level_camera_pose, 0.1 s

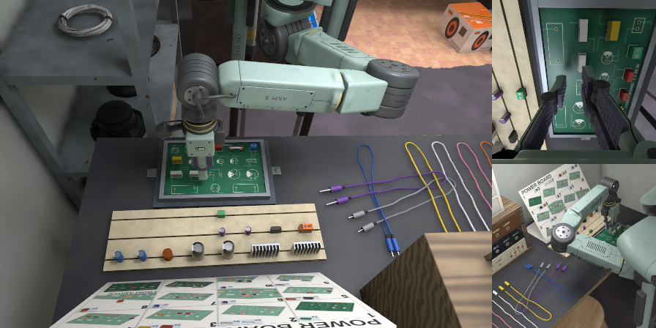R -56 628 444, 0 100 0, -7 0 100, 21. Base. Camera 694, 5 81 59, 100 -6 0
R486657361500600500493500600021 B500500500

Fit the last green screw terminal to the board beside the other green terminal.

R492657349500600500492500600021
